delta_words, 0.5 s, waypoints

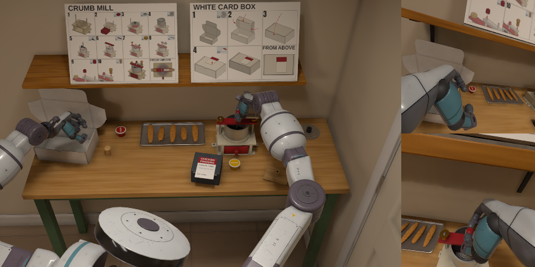R 166 1278 1455, -40 91 11, 17 -5 99, 5, tips 26 39 132, 27 73 135, 9 56 78. L -455 1260 1321, 70 71 13, 19 0 -98, 22, tips 24 -29 133, 25 -88 135, 9 -54 93. Base. Camera 2303, 0 69 72, 100 -1 0

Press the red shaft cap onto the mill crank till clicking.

R right 1 down 1 away 1 tipaway 0 close 5t500512495i502487493m500499501 L right 1 down 1 away 1 tipaway 0 open 1t500500500m500500500 B500500500
